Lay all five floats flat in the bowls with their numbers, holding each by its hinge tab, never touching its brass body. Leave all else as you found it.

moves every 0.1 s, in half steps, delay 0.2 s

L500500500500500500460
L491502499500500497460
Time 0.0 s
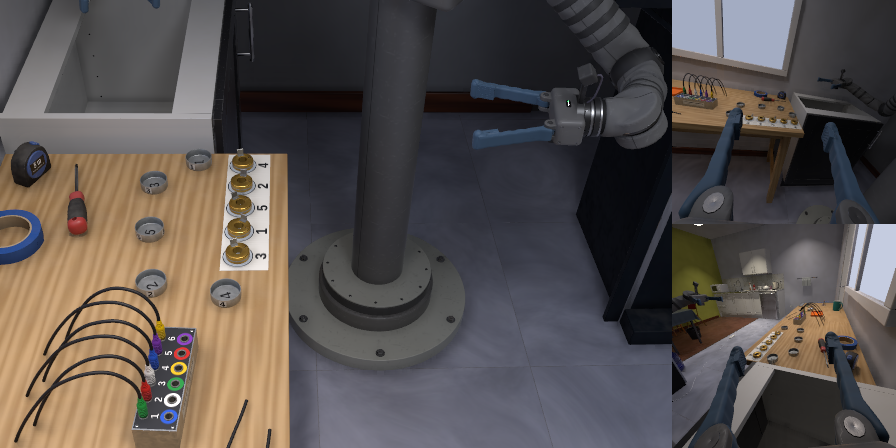C543 R402695610539507408409490461124e436714724 L561691520401507511511496599124e654710588

L477508498499502494460
L448520497498506486500
L416532496496510478460
L392542496495512469460
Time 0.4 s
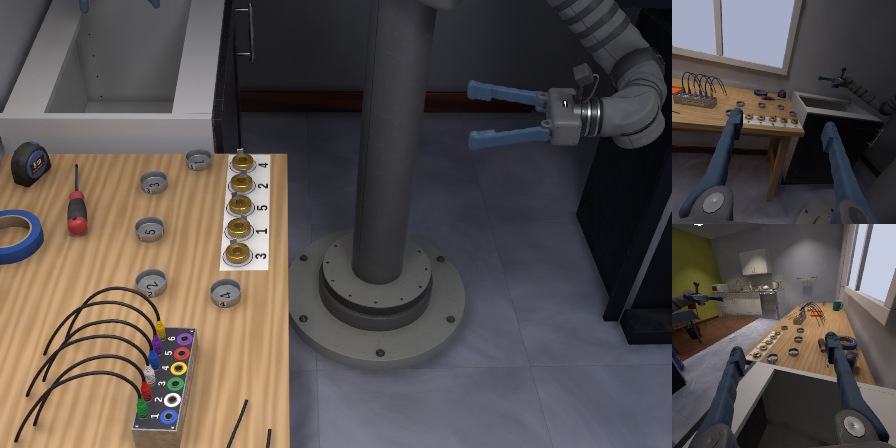C543 R402694610539507408409490461124e436714724 L557693520401510512512496599103e654709585

L379546494493512465460
L374550493491512464460e454462393
L373552492490512463470e435468392
L373552492489512465500e418478394
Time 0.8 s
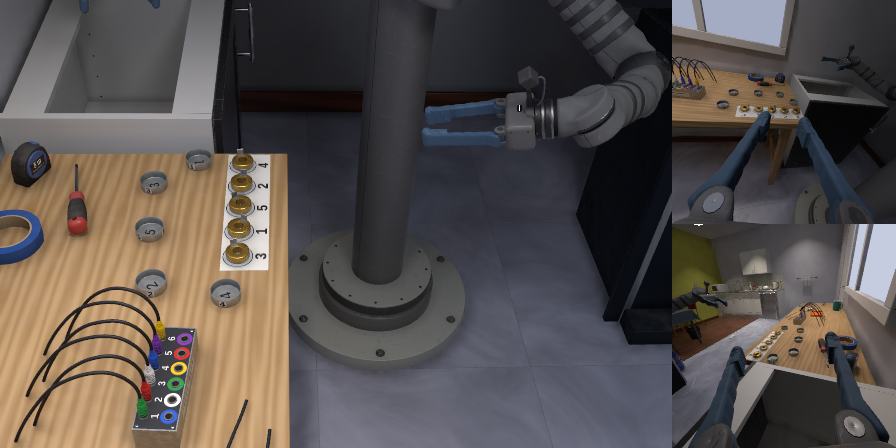C543 R402694610539507408409490461124e436714724 L537700519406528519519497598027e649703569

L373552492489512465500e401484399
L373554492489512465500e385490407
L373554492489514465500
L373556492486514465500
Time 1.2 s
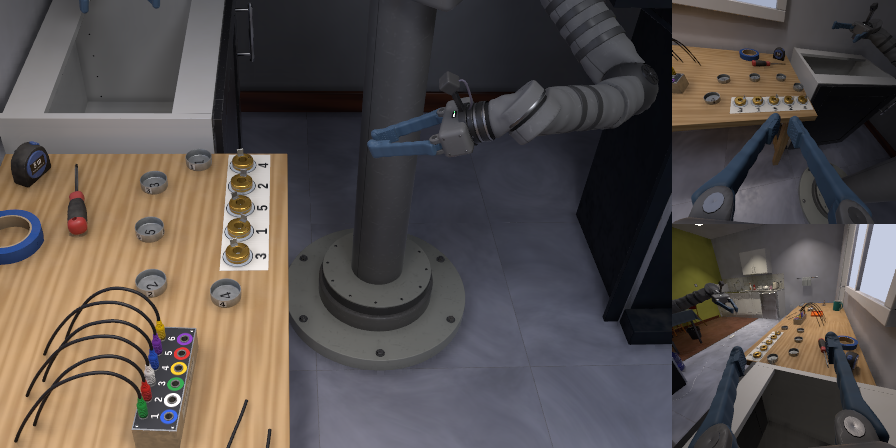C543 R402694610539507408409490461124e436714724 L516709518416548525527498596013e633700552

L373556492486512465500
L374558493484512464500
L374560493484512464500
L376562494483514465500
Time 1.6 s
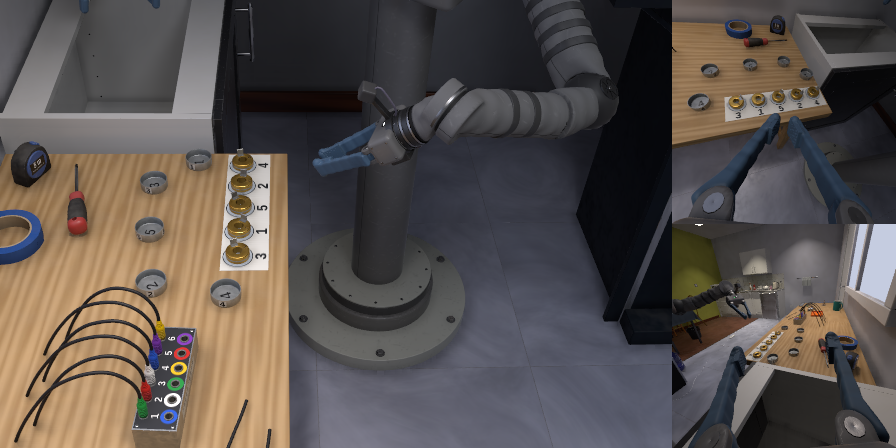C543 R402694610539507408409490461124e436714724 L494719516430566527534498594013e610697539

L380564495482514467500
L393562494482512470500
L409560496484510474500
L432550498488506479500
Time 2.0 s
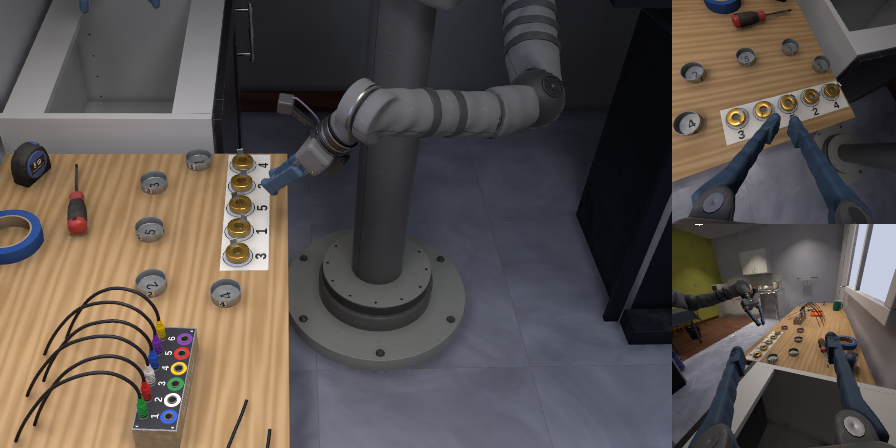C543 R402695610539507408409490461124e436714724 L474730515446580526542499591013e584691533

L454538499492504487500
L474522498495502494500
hold
L496504499
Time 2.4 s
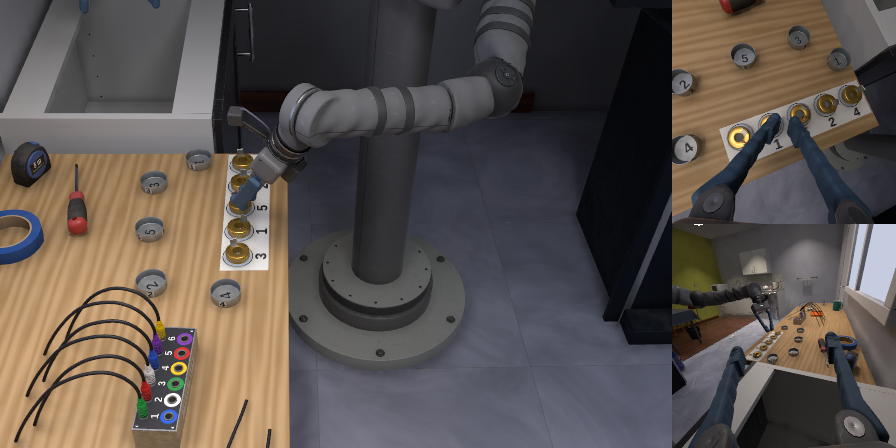C543 R402694610539507408409490461124e436714724 L465737514455586524545499589013e570688534

hold
hold
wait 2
L500512500e496510505
L500526500498500499500e496516509
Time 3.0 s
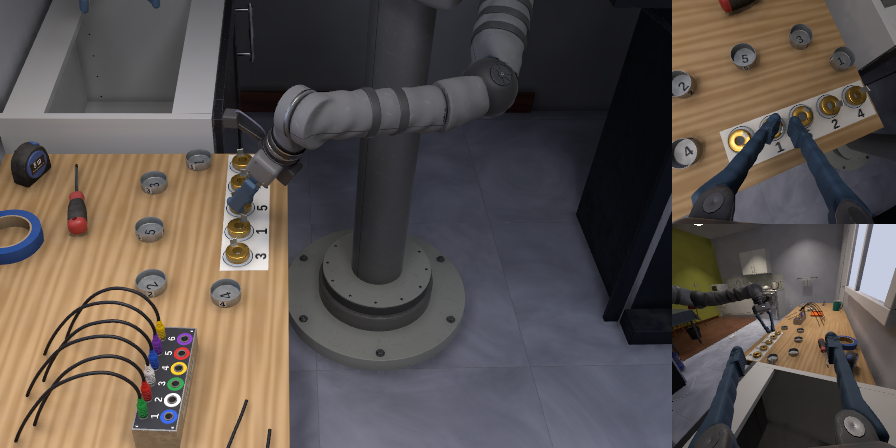C543 R402694610539507408409490461124e436714724 L464737514455586523545500589013e569688534

L500534500
L499534502
L499526502
L500518500
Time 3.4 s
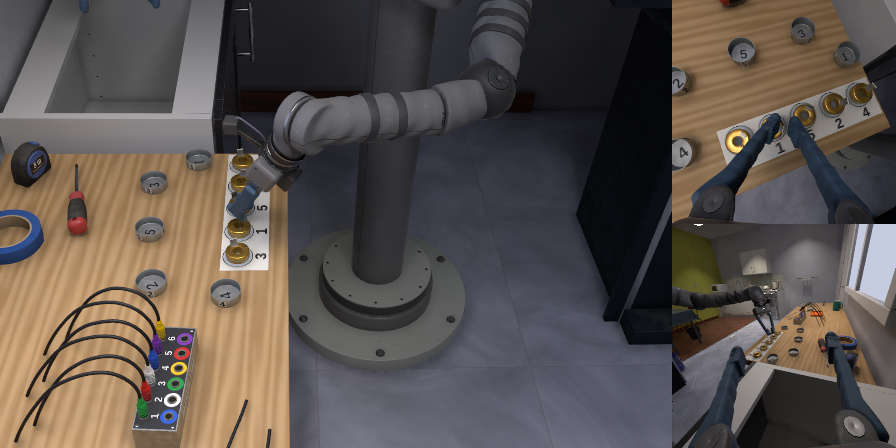C543 R402694610539507408409490461124e436714724 L464742514456587522545500589013e568691536

L500510500
hold
hold
L500500500500502500487
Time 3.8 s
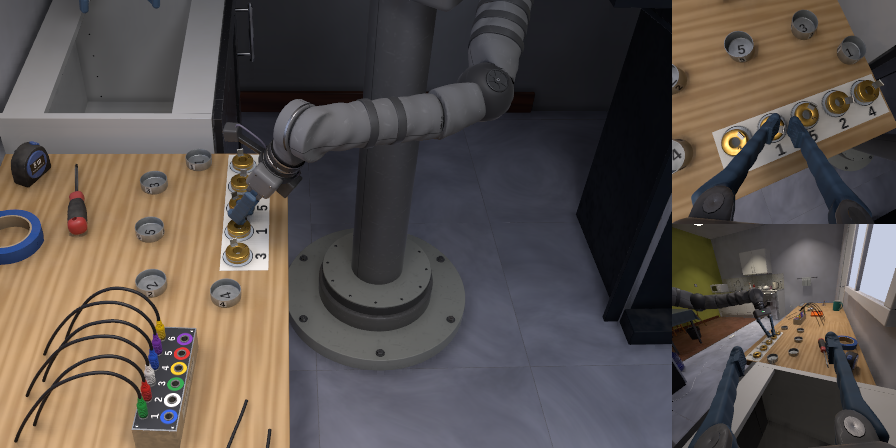C543 R402694610539507408409490461124e436714724 L464744514456587522545500589013e568692536

hold
hold
hold
hold
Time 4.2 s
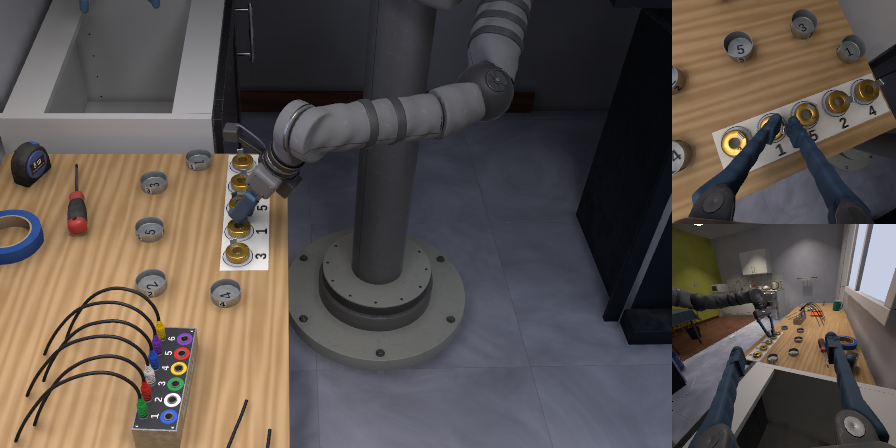C543 R402694610539507408409490461124e436714724 L464744514456587523546500589001e568691536

hold
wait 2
L500488500
L499476504500498500500
L490454517500488500500
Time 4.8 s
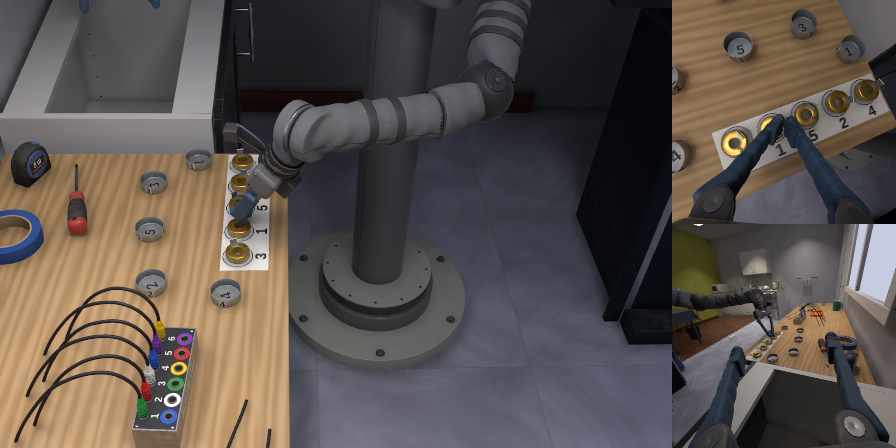C543 R402694610539507408409490461124e436714724 L464744514456587523546500589001e568691536

L479440536500478500500
L462444563500468500500
L450458587500462500500e488524516
L442480604502458501500
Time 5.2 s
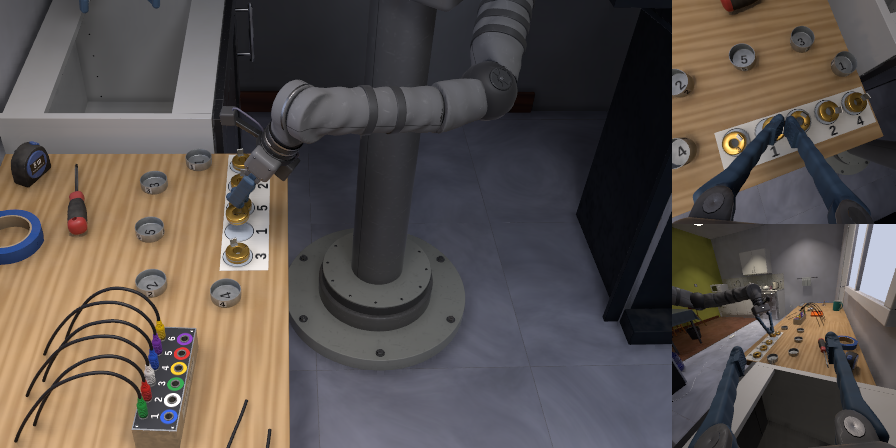C543 R402694610539507408409490461124e436714724 L461735520454587518536501593001e569690535

L438490610502458501500e465528524
L438496610500458500500e459504515
L438498610500458500500e449480505
L439502609500458500500e442464502
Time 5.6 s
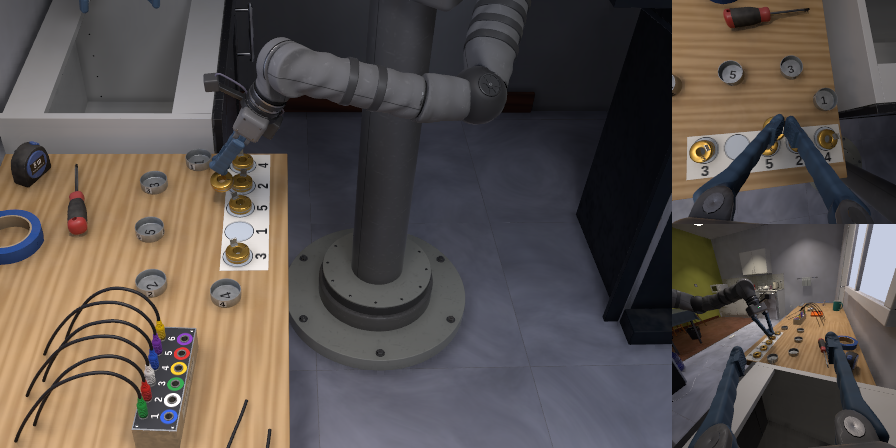C543 R402694610539507408409490461124e436714724 L451733537451587506513500599001e564695539

L443504602502460501500e435456505
L453512589502466501500e437460509
L463518572502472501500e445470512
L477524545502480501500e462482512
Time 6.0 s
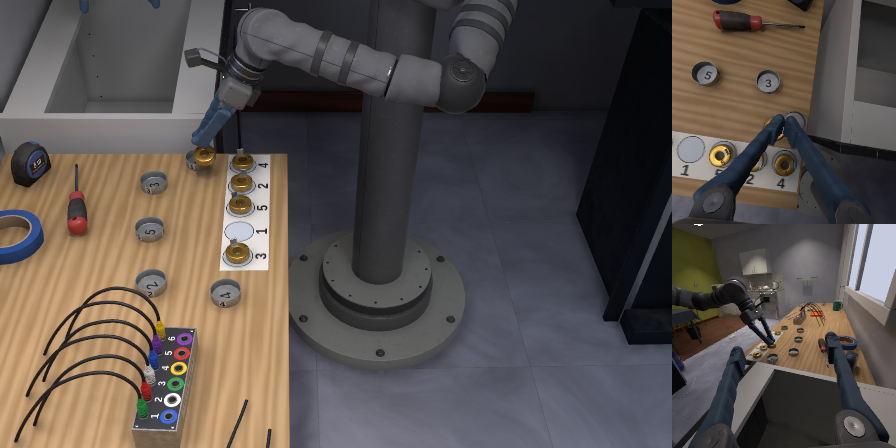C543 R402694610539507408409490461124e436714724 L441733555451587494489500599001e554688540

L487522525500488500500e477490508
L494514508500494500500e490494503
L498508503
hold
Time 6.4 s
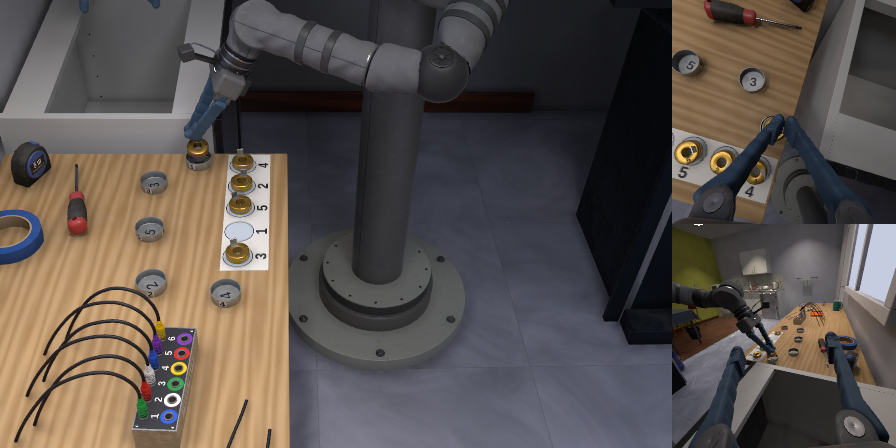C543 R402694610539507408409490461124e436714724 L438737561451587490480500598001e549686541

hold
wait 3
L501510498501500496500
L502518497502500494500e493488500
L502526497501500491500e488486499
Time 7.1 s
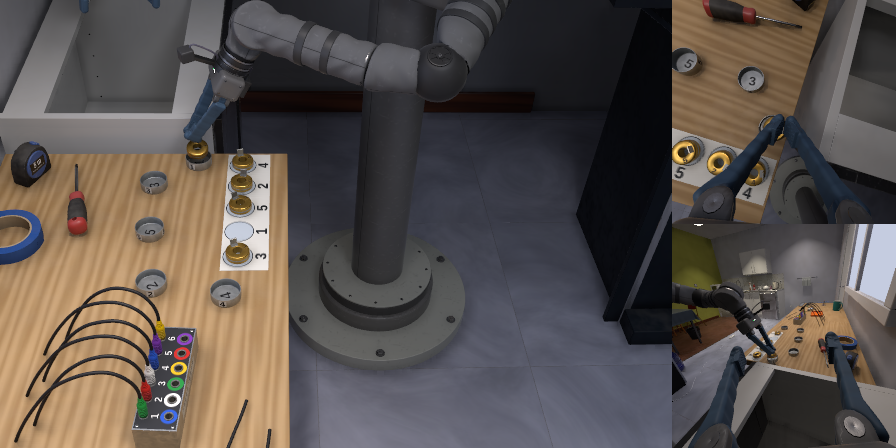C543 R402694610539507408409490461124e436714724 L438737561451587490480500598001e548686541

L500524497e488484499
L499522502501500496500e490488500
L499518502e494490498
L500514503e497490498
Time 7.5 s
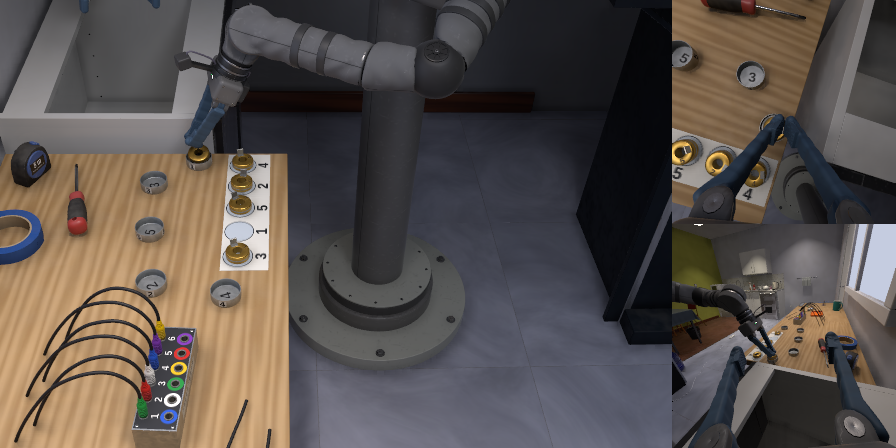C543 R402694610539507408409490461124e436714724 L438741561455589490480501598001e546683541

L500510500500500500510e498488496
L500506500500500500507
hold
hold
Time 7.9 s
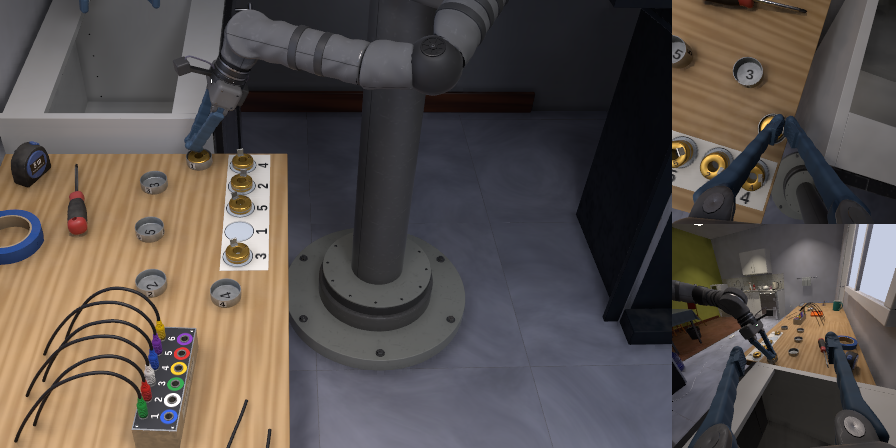C543 R402694610539507408409490461124e436714724 L438744561456589490480501598001e546681541

hold
hold
hold
hold
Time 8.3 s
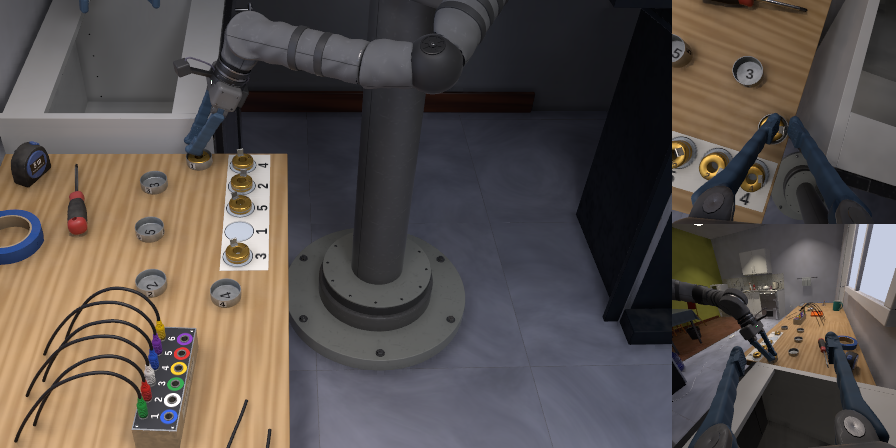C543 R402694610539507408409490461124e436714724 L438744561456589490480500598013e546681541

L504484501
L512466501500496500500
L541452498499490504500
L574452494499482509500
L596470493499480509500e580476454
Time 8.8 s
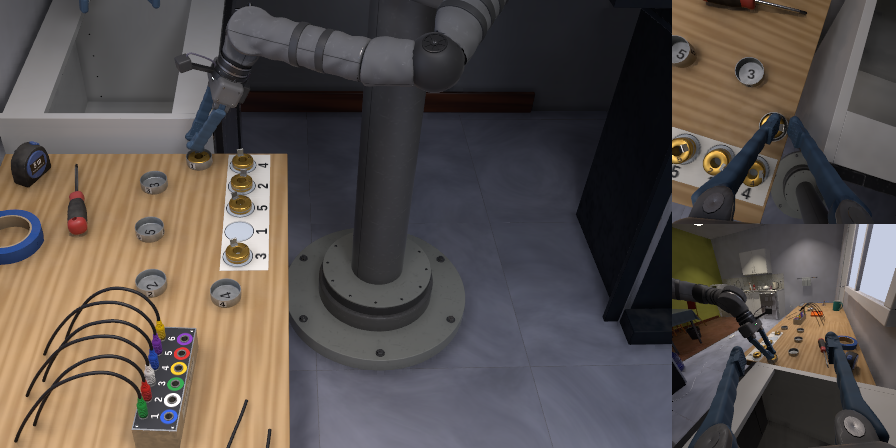C543 R401695610539507408409490461124e436714724 L440739561455589489478500597013e547679539

L595490495499480509500e577478462
L574506497499486504500
L551512497500490503500
hold
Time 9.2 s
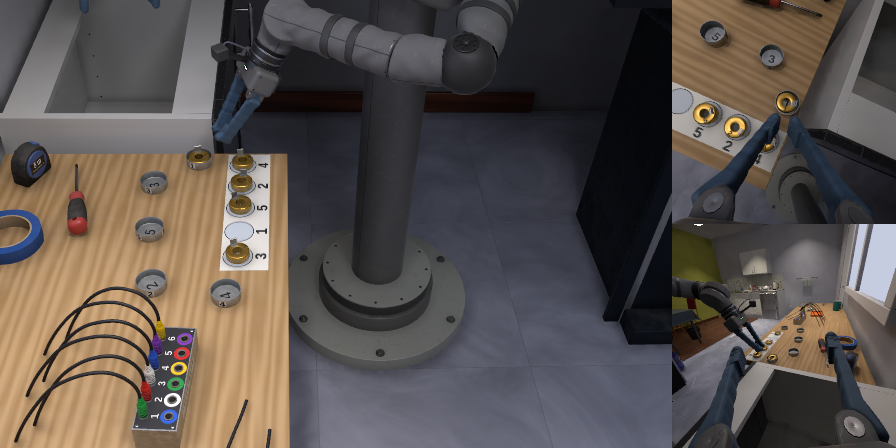C543 R401694610539507408409490461124e436714724 L455736560452586483467500594013e561676532

L510506500500498500500
L503502500
hold
hold
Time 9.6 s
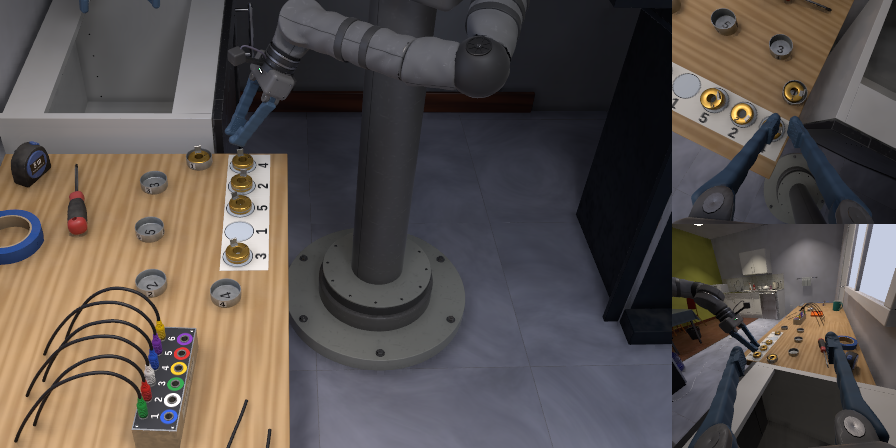C543 R402694610539507408409490461124e436714724 L458737560452586482465500594013e563677532

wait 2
L500512500
L500524500
L502534501
L502534501
L502526501
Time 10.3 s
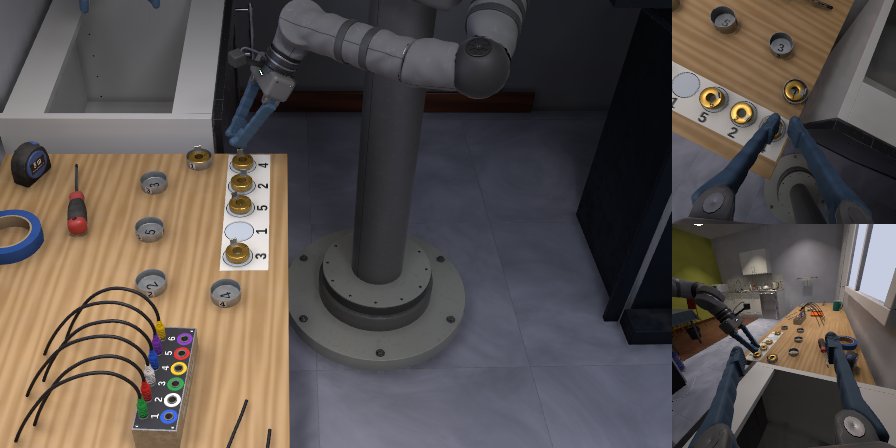C543 R402694610539507408409490461124e436714724 L459740560452586482465500594013e563678532

L500518500
hold
hold
hold
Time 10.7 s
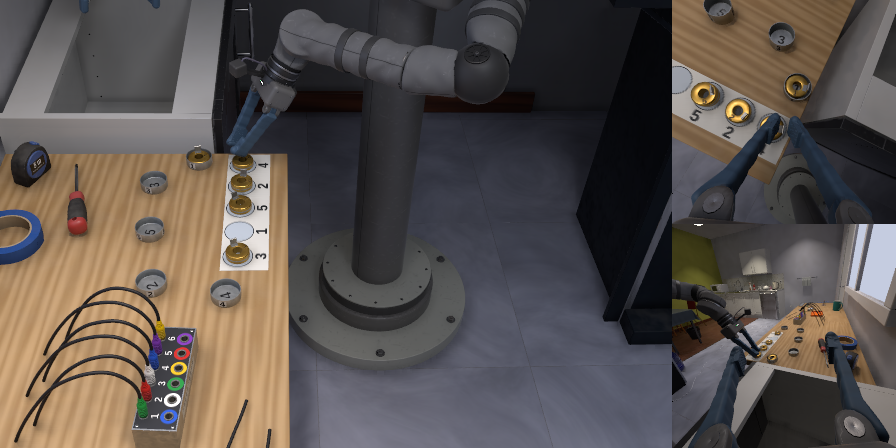C543 R402694610539507408409490461124e436714724 L459744560452586482465500594013e564681533

L500500500500500500487
hold
hold
hold
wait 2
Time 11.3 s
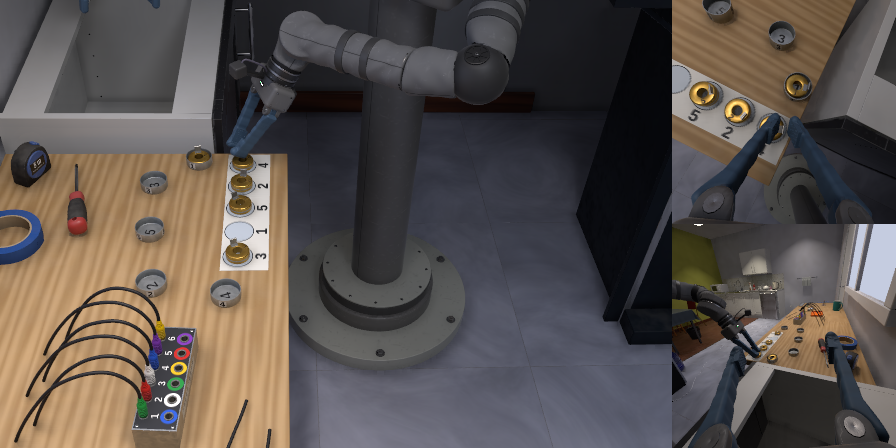C543 R402694610539507408409490461124e436714724 L459744560452586482465500594002e564681533

hold
hold
L500486497
L500472493
L499448470500498500500
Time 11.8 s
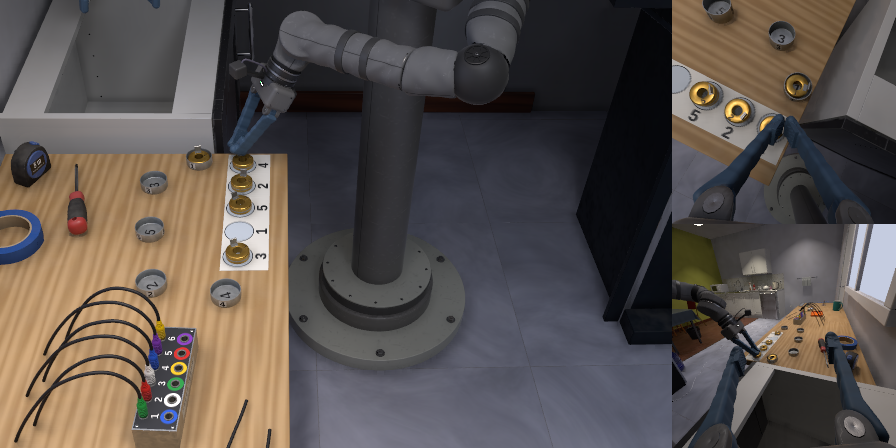C543 R402694610539507408409490461124e436714724 L459744560452586482465500594001e564681533

L499436443500496500500
L500444408501494498500
L498464383501494498500
L500484367500494500500
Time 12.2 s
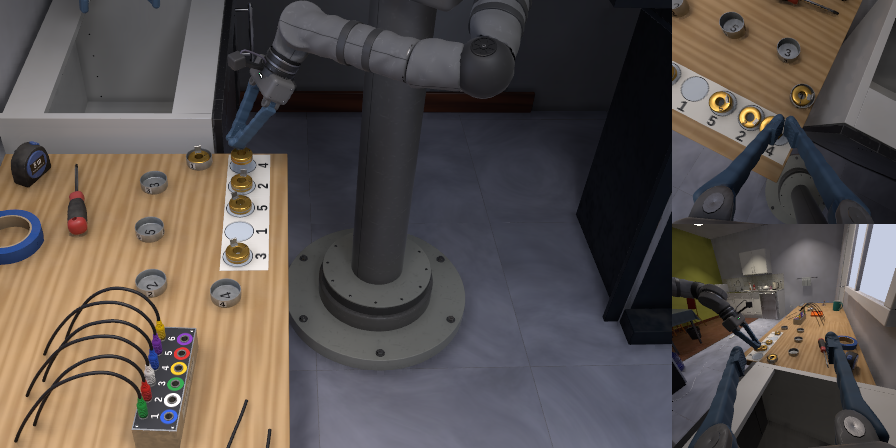C543 R402694610539507408409490461124e436714724 L459735552452586481463500593001e566675530

L498494360499494502500
L499498358499492502500
L499500358
L499500358499492502500
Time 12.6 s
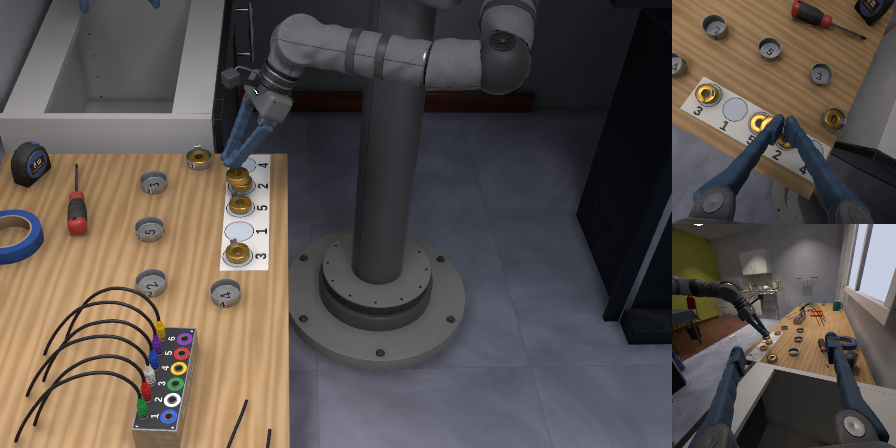C543 R402694610539507408409490461124e436714724 L458733529453586480460500592001e571673529

L499498358
L499498358497492500500
L500500360498492499500
L499500361
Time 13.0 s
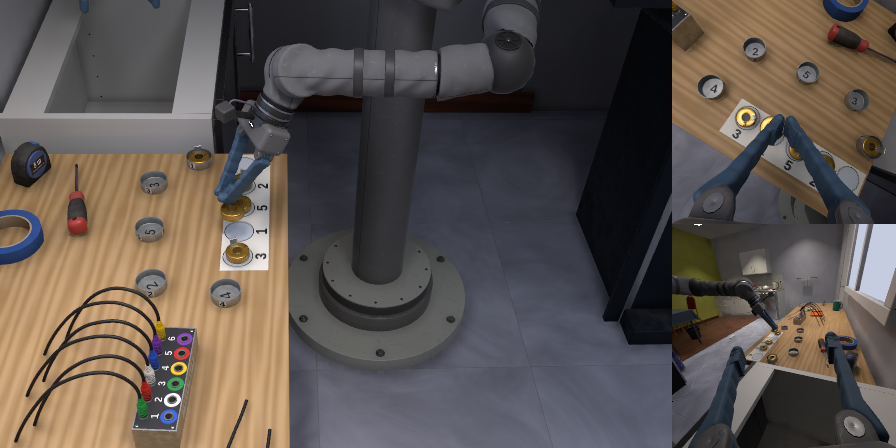C543 R402694610539507408409490461124e436714724 L458733505454586478457499590001e571672528

L500504367499494502500
L499510381499494502500
L499518403497494500500
L500524436
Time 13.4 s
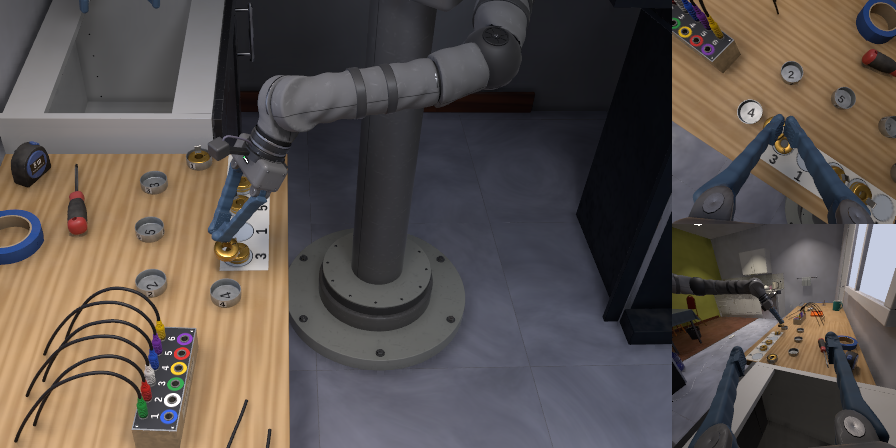C543 R402694610539507408409490461124e436714724 L458733482455586477453499589001e564671530

L499526464497496500500
hold
L499510494
hold
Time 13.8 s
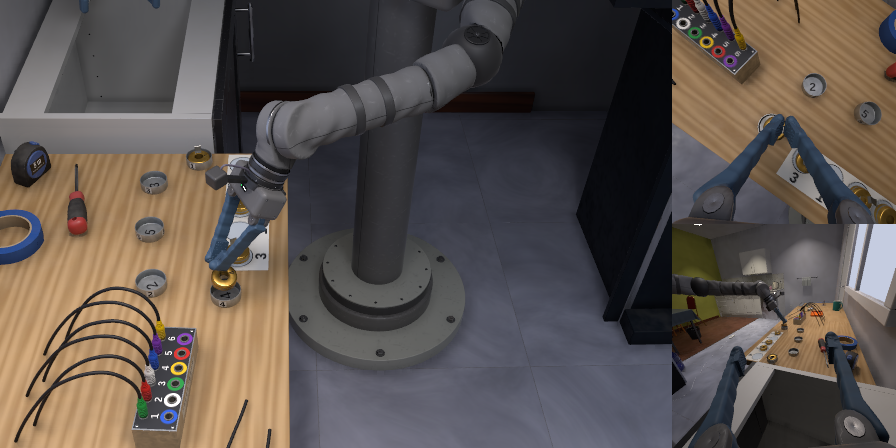C543 R402694610539507408409490461124e436714724 L458737473455586475451500587001e559672532

L500502500
hold
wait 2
L502504497
L505512494
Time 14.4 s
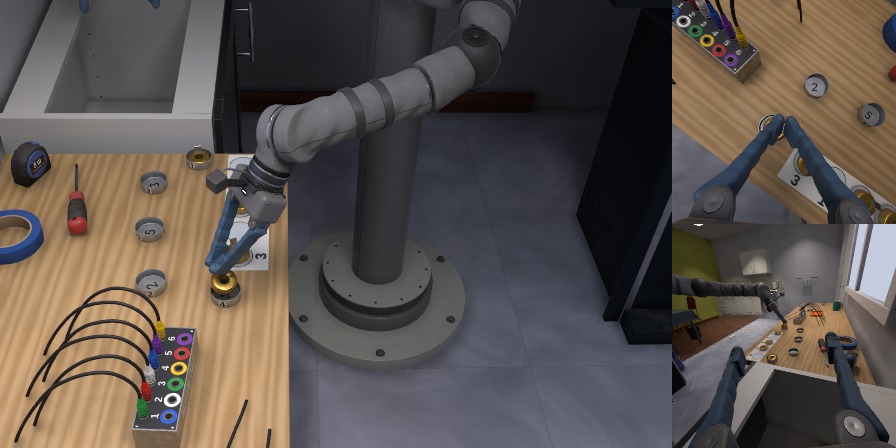C543 R402694610539507408409490461124e436714724 L458737473455586475451500587001e559673532

L503518492
L501522496
L499520502
L499520504
